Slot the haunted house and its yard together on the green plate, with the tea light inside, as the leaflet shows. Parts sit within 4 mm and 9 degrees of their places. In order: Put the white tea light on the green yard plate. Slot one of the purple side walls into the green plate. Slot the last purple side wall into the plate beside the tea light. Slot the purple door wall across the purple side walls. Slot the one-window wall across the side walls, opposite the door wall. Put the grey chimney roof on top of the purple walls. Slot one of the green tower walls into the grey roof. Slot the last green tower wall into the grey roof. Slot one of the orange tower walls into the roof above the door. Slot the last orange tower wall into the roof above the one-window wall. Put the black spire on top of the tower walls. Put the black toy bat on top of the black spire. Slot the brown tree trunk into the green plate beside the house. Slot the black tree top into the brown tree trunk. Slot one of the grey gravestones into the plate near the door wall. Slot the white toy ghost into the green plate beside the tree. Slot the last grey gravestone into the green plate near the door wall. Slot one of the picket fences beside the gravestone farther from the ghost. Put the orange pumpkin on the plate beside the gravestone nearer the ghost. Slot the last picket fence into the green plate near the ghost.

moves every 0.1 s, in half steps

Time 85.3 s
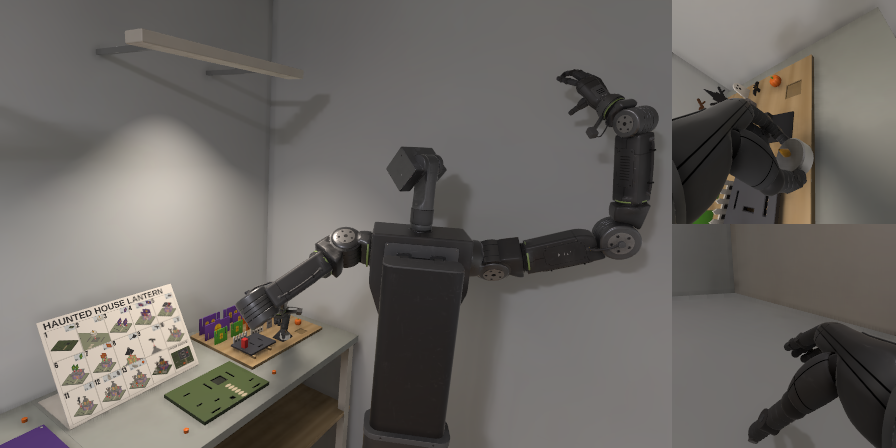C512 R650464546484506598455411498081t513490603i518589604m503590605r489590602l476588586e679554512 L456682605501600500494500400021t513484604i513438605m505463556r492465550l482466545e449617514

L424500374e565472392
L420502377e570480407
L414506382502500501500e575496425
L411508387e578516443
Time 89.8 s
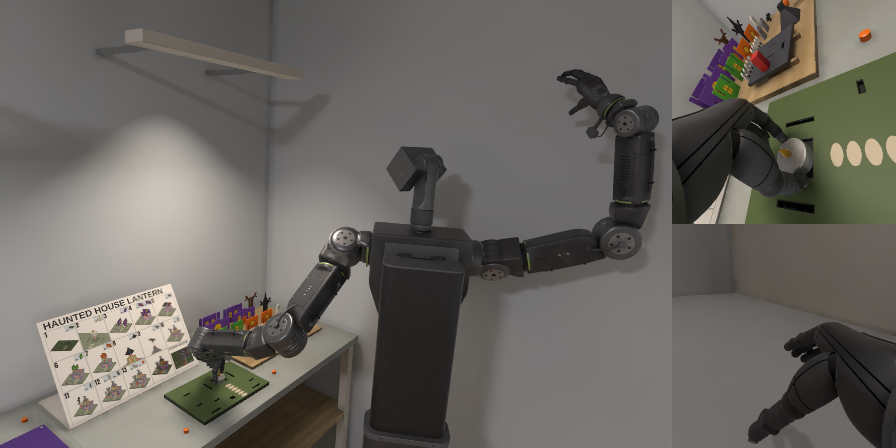C512 R650464545484506598455411498081t513490603i518589604m503590605r489590602l476588586e679554512 L410697556500600503492503400026t513487604i513434605m505463556r492465550l482466545e469631504

L502490501m500500504r500502503l500500502
L501476503m500500505l500500503
L498458506500498500500t500496500i500503500m500500505r500501504l500501504
L491442521502494501500t500489500i500510500m500500503
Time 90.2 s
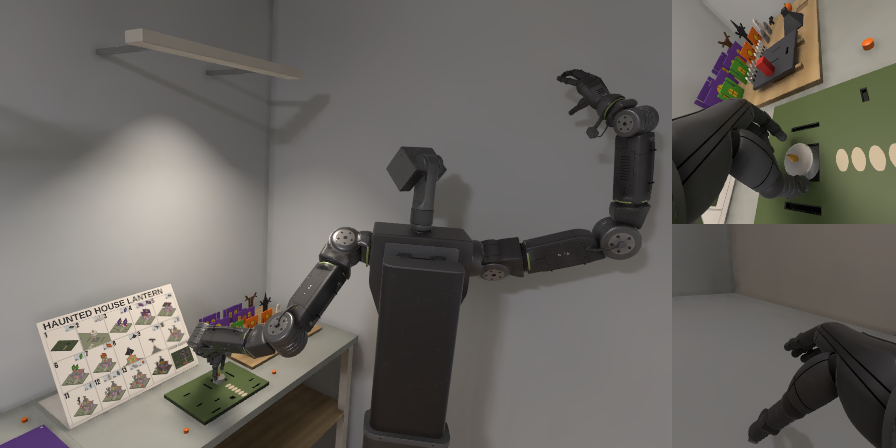C512 R650464545484506598455411498081t513490603i518589604m503590605r489590602l476588586e679554512 L410694556500600503493503400030t513490604i513432605m505463561r492467553l482466548e470630502

L483432541501488503500t500487500i500512500
L475432572501478503500t500488500i500512500
L470438597501472503500t500499500i500503500
L465448616502466504500t500495499i501506499m500500498r500499499l501500499
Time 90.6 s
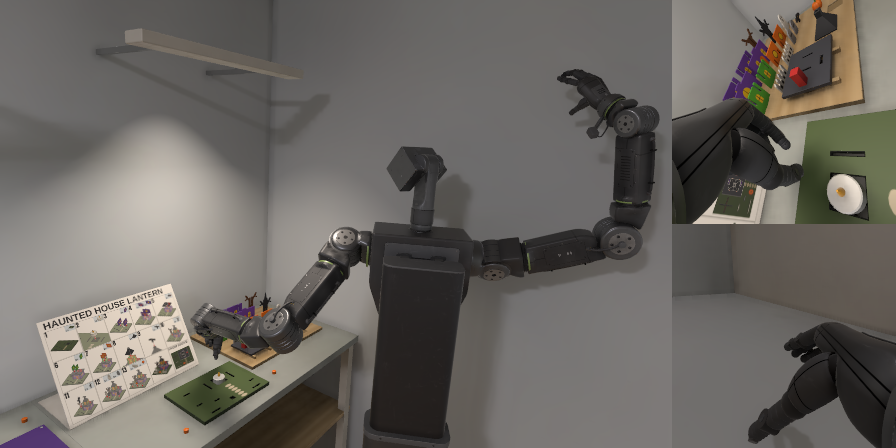C512 R650464545484506598455411498081t513490603i518589604m503590605r489590602l476588586e679554512 L406682568498600502505503400012t513478605i513444605m505464562r492467555l482467550e466627503

L464458625502462504500t500498500i500503500m499500500r500499500l501500500
L465466630503460507500t500496500m500500501
L469472632503460507500t500501500m500500501r500500501l500500501
L472476635503460507500t500495499i501506499m500500499r500500499l500500499
